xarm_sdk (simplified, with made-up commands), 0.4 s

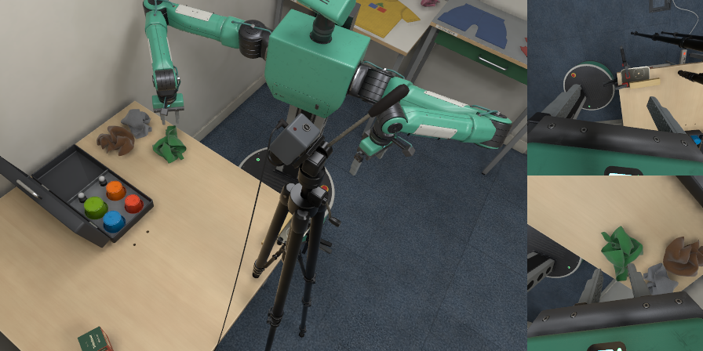R 406 -424 219, -1 0 -100, 61 -79 -1, 41. L 409 318 441, -1 0 -100, 89 -46 0, 110. Base. Camera 1292 260 1418, -56 -17 -81, -43 90 11
right.set_servo_cartesian([405.6, -423.8, 219.3, -179.6, 0.4, 37.4])
right.set_gripper_position(317)
left.set_servo_cartesian([408.6, 318.1, 440.7, -179.8, 0.4, 62.6])
left.set_gripper_position(850)
base.move(0.0, 0.0, 0.0)

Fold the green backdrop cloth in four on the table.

right.set_servo_cartesian([407.1, -415.3, 202.7, -180.0, 0.5, 19.7])
left.set_servo_cartesian([408.7, 318.1, 440.8, -179.8, 0.4, 62.6])
base.move(-0.2, 0.1, 0.0)
